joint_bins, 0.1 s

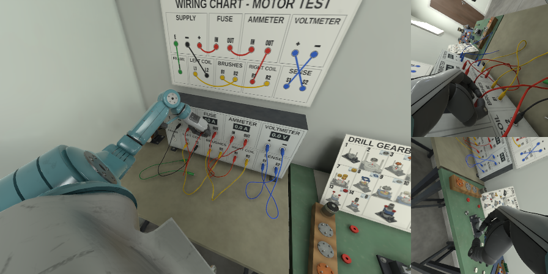R joints -8 30 25 129 52 -83 -51, 376 -371 163, 30 -26 -92, 66 75 0, 11, tips 18 28 106, 17 66 108, 6 43 74. L joints 16 47 15 91 74 -84 -78, 466 463 183, 34 16 -93, -42 91 0, 0, tips 17 -36 107, 19 -54 109, 6 -43 74. Torso joints 407. Base. Head 46 40. Camera 97 61 633, 53 55 -65, 72 -70 0

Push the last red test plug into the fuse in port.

128 128 128 128 128 128 128 30 128 128 128 128 128 128 128 128 128 128 128 128 128 128 128 128 1 129 120 123 130 135 122 128 128 127 128 128 128 128 128 128
